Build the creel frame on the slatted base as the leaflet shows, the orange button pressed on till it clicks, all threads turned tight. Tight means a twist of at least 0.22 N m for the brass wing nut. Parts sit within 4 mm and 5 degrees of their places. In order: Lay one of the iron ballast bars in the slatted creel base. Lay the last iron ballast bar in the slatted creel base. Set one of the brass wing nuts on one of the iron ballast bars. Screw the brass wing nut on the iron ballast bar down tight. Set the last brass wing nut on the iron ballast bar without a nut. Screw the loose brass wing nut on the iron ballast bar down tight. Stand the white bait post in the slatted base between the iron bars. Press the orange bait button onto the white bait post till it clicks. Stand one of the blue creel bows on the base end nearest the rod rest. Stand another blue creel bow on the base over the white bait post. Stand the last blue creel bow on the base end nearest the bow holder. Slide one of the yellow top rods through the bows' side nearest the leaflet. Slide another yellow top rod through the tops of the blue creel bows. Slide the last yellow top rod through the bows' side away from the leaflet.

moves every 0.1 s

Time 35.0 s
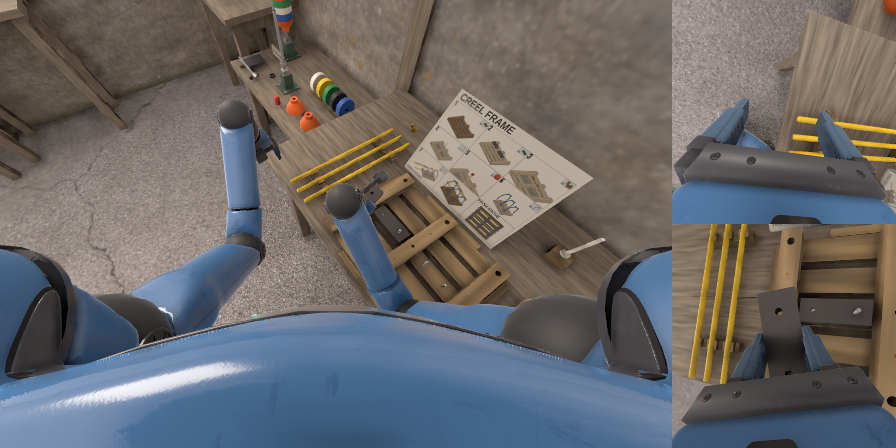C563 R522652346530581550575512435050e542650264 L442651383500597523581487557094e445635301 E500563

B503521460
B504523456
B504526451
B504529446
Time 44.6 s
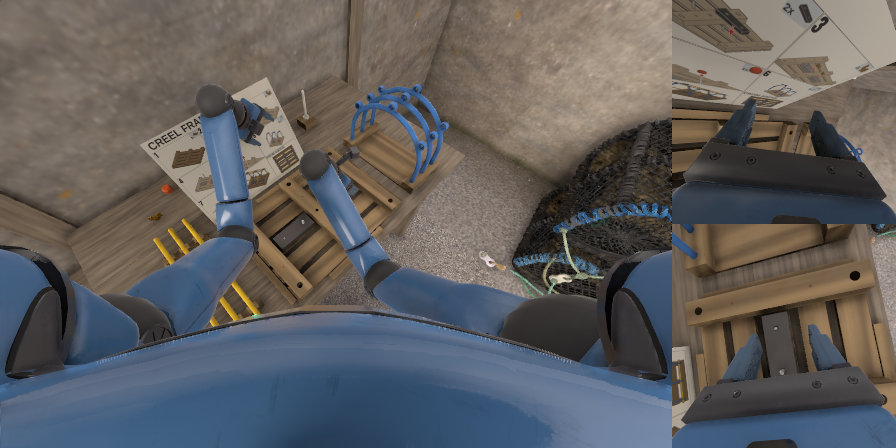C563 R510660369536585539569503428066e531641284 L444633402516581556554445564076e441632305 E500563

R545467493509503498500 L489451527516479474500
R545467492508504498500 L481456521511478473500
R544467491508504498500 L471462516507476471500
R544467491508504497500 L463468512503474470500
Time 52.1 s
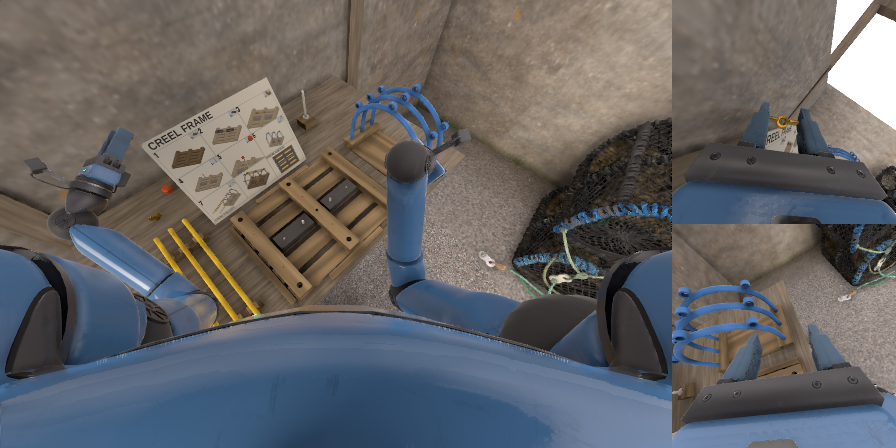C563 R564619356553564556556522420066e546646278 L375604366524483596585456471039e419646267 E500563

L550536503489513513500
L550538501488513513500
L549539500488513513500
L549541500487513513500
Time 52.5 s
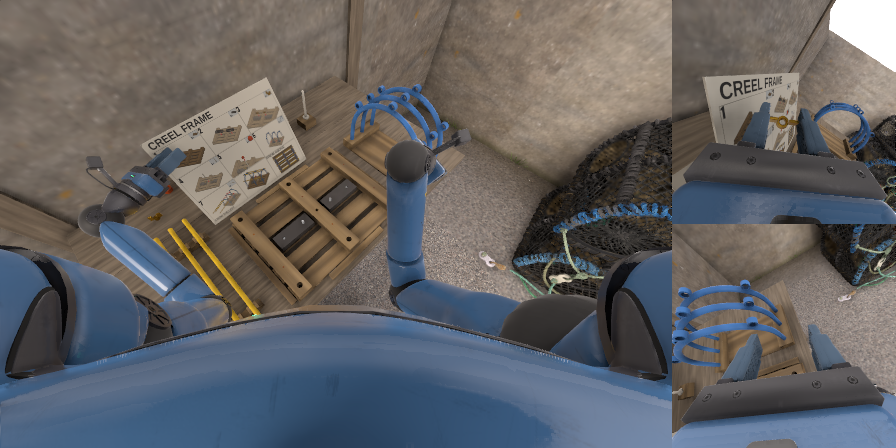C563 R564619356553564556556522420066e546646278 L397621366543507590586468461039e426648265 E500563

L547542501487512513500
L544541501487511513500
L542541501487510514500
L540542502487508515500
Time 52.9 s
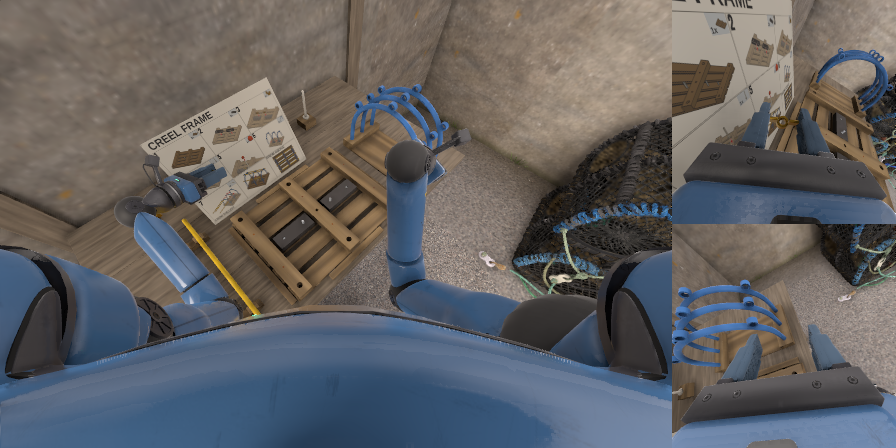C563 R564619356553564556556522420066e546646278 L417640367552534578585478453039e433650264 E500563

L539542503487507516500
L540543502487507519500
L538543501488507521500
L532537499490506519500
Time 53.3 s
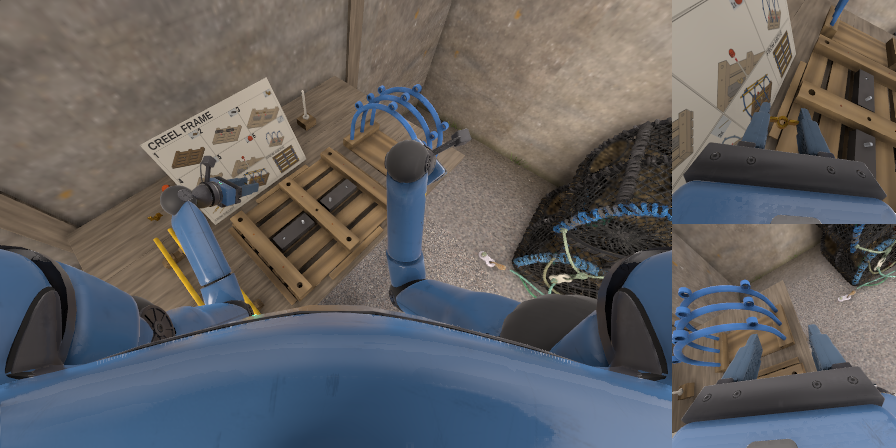C563 R564619356553564556556522420066e546646278 L432657368547559565585491448039e439651263 E500563

L523527498492504516500
L512514498496502510500
L504504499499501503500
hold
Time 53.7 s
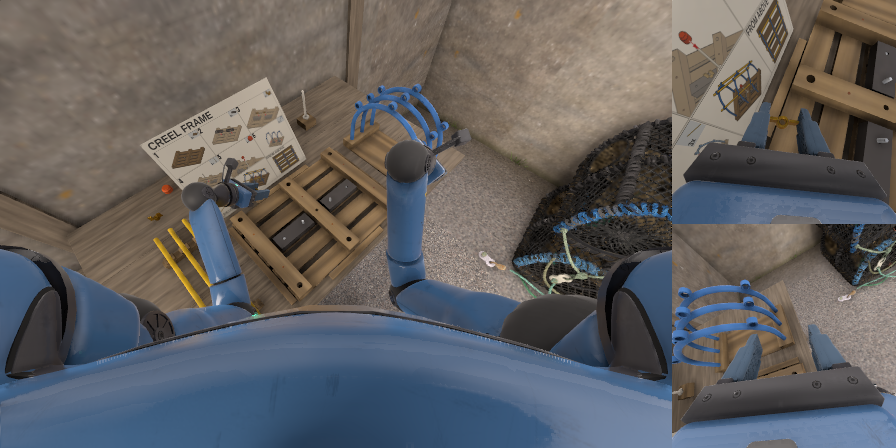C563 R564619356553564556556522420066e546646278 L439665367539571559583501444039e441651262 E500563

hold
R500497500 L499497500
R501491500e500491501 L500490500e500491500
R501483500e500482500 L500482500e500482500
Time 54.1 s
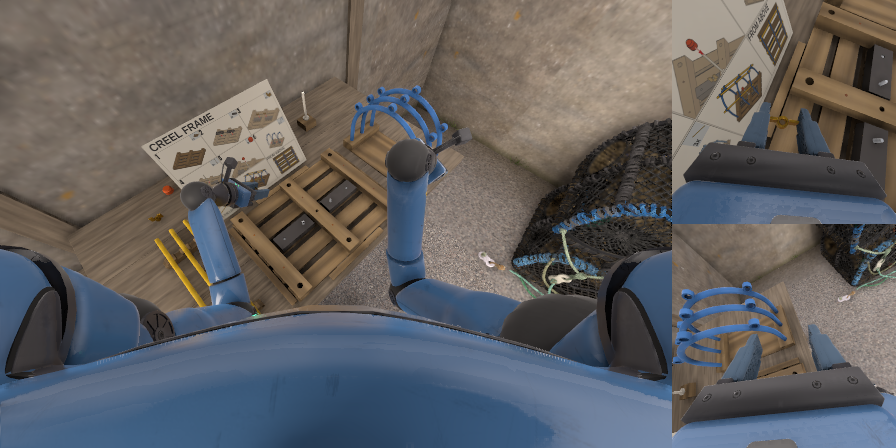C563 R564619356553564555556522420066e546647279 L439664367539571559583500444039e441652262 E500563

R500478500e500478501 L500478499e500478500
R500478499e499479502 L500478499e500479500
R500481499e500480499 L500481500e500480500
R500488500e501486497 L500488500e500485499
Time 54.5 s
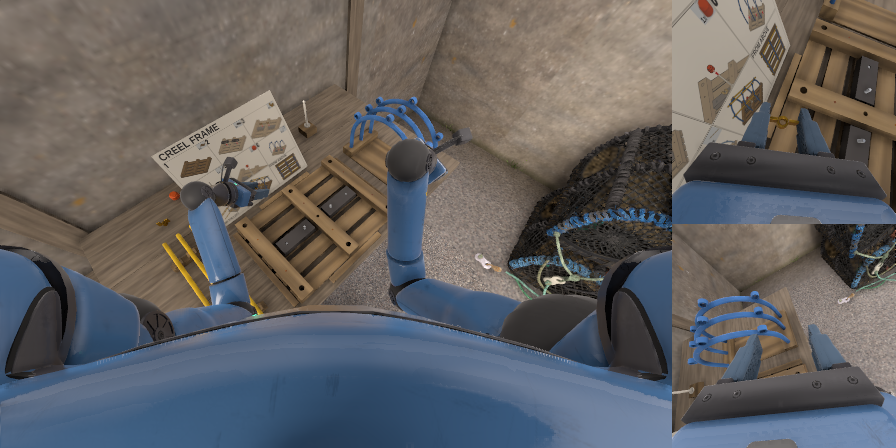C563 R564619356553564556556522420066e546647279 L438664367539571559583500444039e441652263 E500563

hold
hold
hold
hold
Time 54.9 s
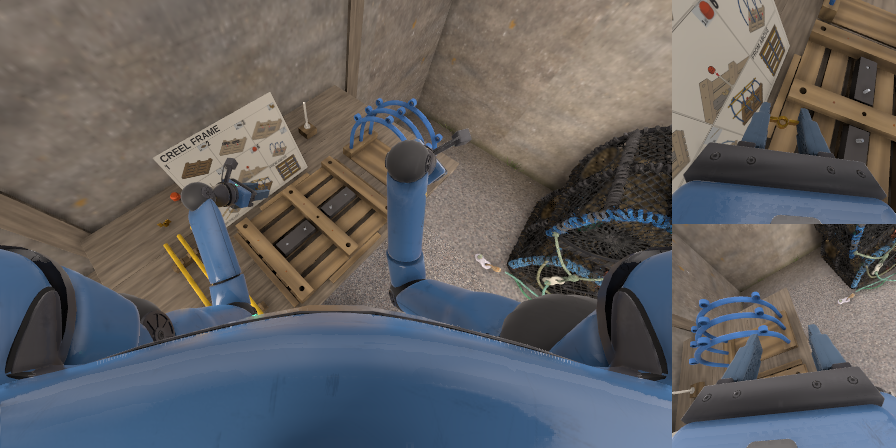C563 R564619356553564556556522420066e546646278 L439665367539571559583500444039e442651262 E500563

L518503503500504500500
L538507506500509500500
L551510506500512500500
L558511504500513500500
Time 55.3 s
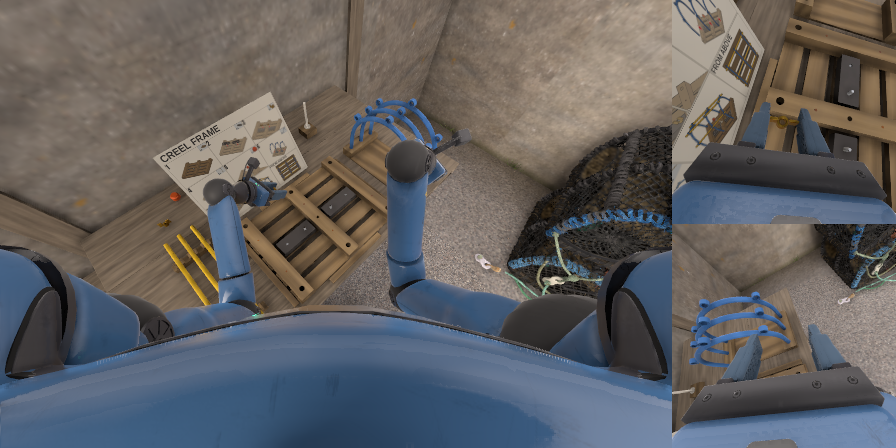C563 R564619356553564556556522420066e546646278 L456669369547571553574500433039e443651263 E500563

L561512500500513499500
L561511497500513499500
L560511493500514500500
L558511490500514500500
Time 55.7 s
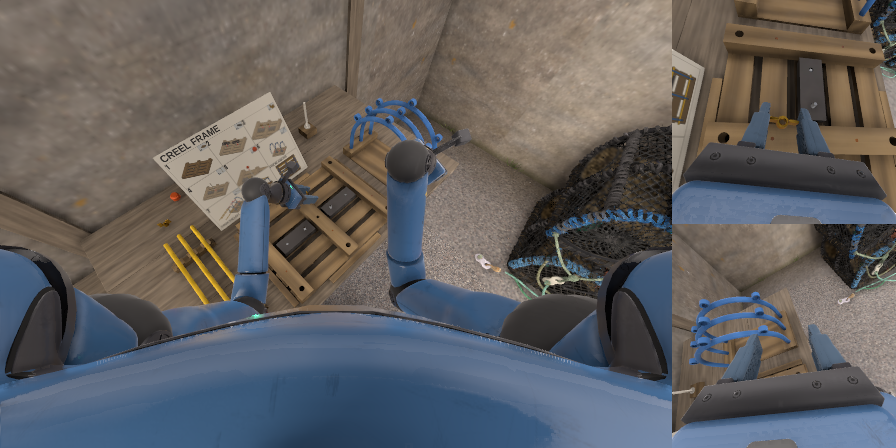C563 R564619356553564556556522420066e546646278 L483674367557571542559500419039e447651265 E500563

L549510489500511499500
L538507490500508499500
L523504493500505500500
L511502496500503500500
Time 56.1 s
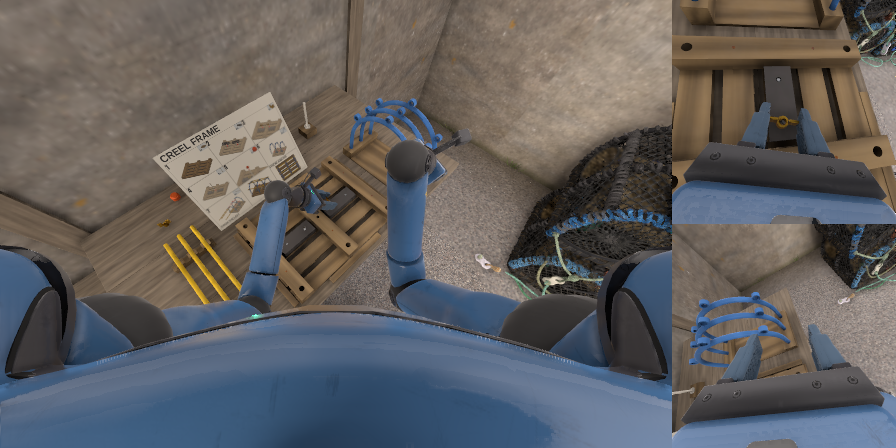C563 R564619356553564556556522420066e546646278 L497677364561571535550500413039e449650265 E500563

L504501498
L502500499
hold
hold
hold
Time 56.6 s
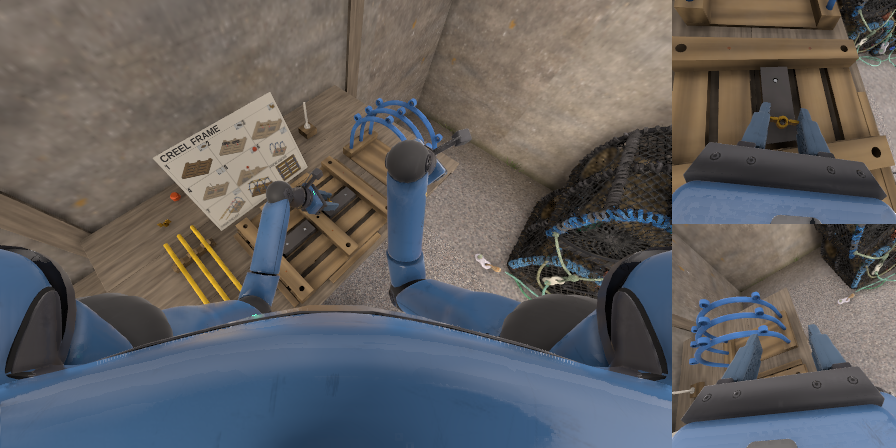C563 R564619356553564556556522420066e546646278 L498677363561571535550500413039e450650265 E500563

L501503500501501499500
L501506500
L500508500501500499500
L500508499
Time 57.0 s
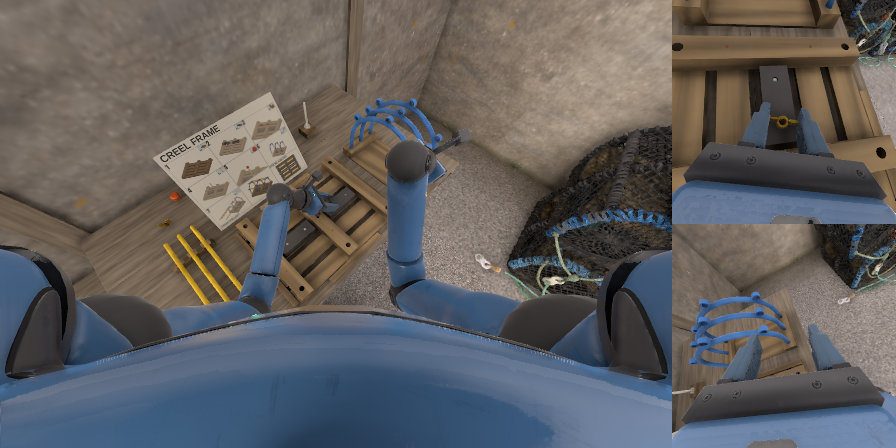C563 R564619356553564556556522420066e546646278 L499679364562570535549500413039e449651265 E500563

hold
L501502500
hold
hold
L501500499500501500513
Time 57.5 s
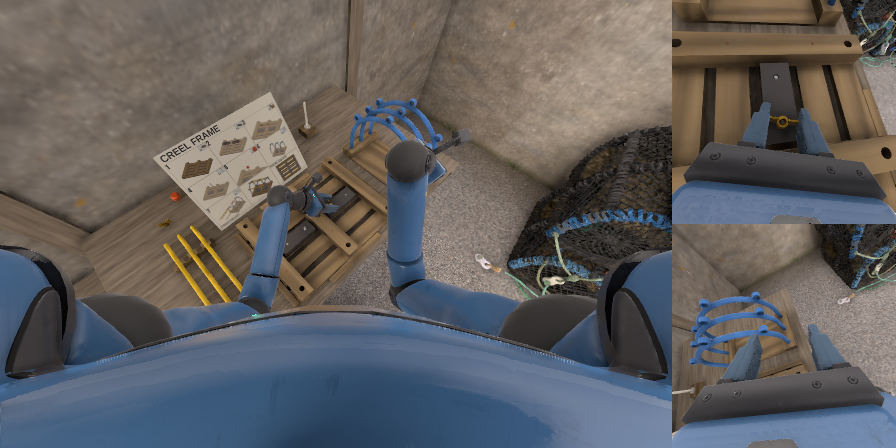C563 R564619356553564556556522420066e546646278 L498681364562570536549501413039e449651264 E500563

hold
hold
hold
hold
hold
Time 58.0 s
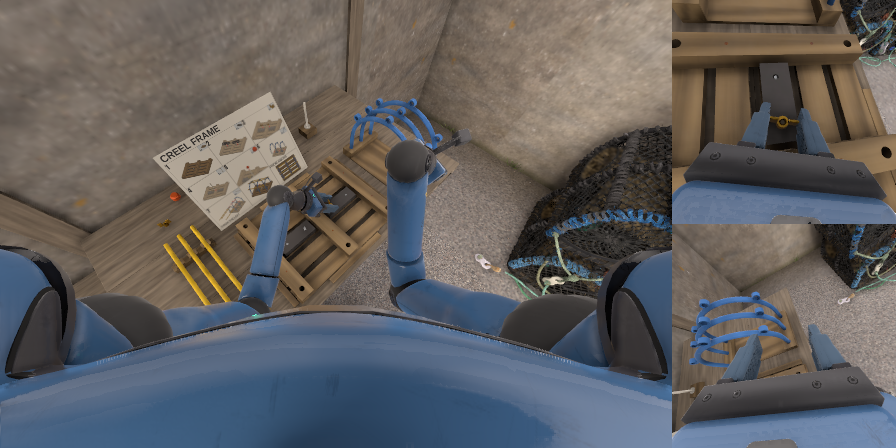C563 R564619356553564556556522420066e546646278 L498681363563570535549501413043e449651264 E500563

hold
hold
L502497501
L504493502
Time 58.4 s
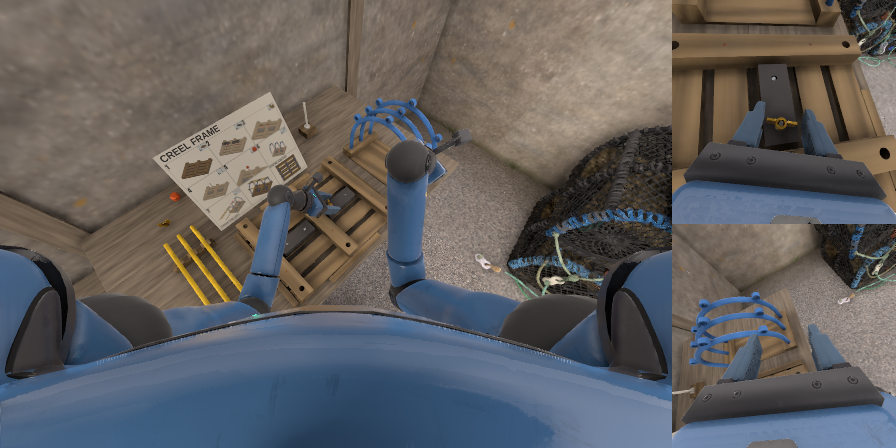C563 R564619356553564556556522420066e546646278 L499680364563570535548500412052e449651265 E500563

L506491504
L509493507
L506497509
L498499510
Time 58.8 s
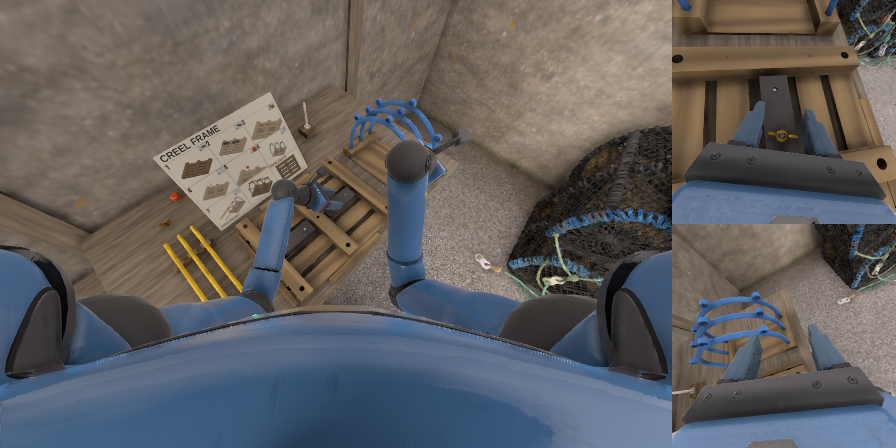C563 R564619356553564556556522420066e546646278 L502678367563570535548501412052e450650268 E500563

L494499508
hold
hold
hold
